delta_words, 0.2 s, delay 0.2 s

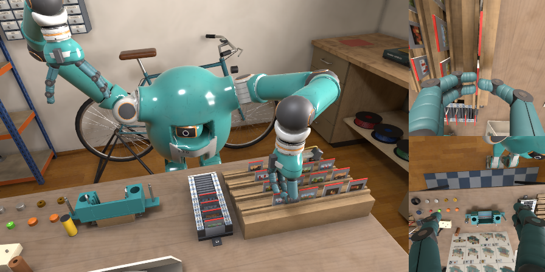R -359 273 648, 0 100 0, 99 0 17, 126, tips 0 -75 146, 12 74 147, -12 74 147. L 164 493 458, -1 100 0, 16 0 -99, 1, tips 0 10 130, 12 -8 131, -12 -8 131. Base. Camera 598, -3 55 83, 100 6 0

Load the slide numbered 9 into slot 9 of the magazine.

L up 7 close 1t500491492i500509494m500509494 B500500500
